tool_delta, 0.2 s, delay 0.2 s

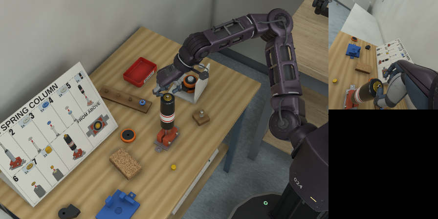R 11 1012 807, 0 100 -1, -95 -1 -30, 17, tips 14 19 90, 14 61 92, 5 36 62, -9 34 55, -18 33 50. Base. Camera 1283, 0 80 59, 100 0 0

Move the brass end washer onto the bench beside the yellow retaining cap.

R499500523500499500500t499499501i500500500m500500499r500500500l501500500 B500500500
